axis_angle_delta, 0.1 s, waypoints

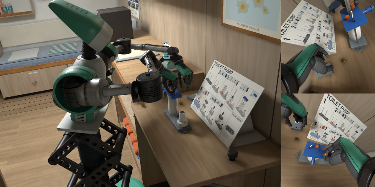R 418 111 972, 0 3 -100, 100 4 0, 2, tips 15 34 124, 16 58 126, 6 45 63, -10 43 56, -22 42 51. L 492 301 904, -1 -1 -100, -64 77 0, 18, tips 15 -24 124, 15 -70 126, 7 -43 74, -10 -40 66, -21 -39 59. Base. Camera 434 -1132 1550, -13 90 -42, 99 9 -10

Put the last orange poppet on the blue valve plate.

right position: 0.0 0.0 -0.4; gripper: 0.0; thumb: 0.1 1.3 -0.4; index: 0.2 -1.1 -0.5; middle: 0.0 0.0 0.0; ring: 0.0 -0.1 0.0; little: 0.1 -0.1 0.0
left position: 0.0 0.0 -0.1; gripper: 1.9; thumb: 0.0 0.1 0.0; index: 0.0 0.0 0.0; middle: 0.0 0.0 -0.1; ring: 0.0 0.0 -0.1; little: 0.0 0.0 0.0
base: 0.0 0.0 0.0
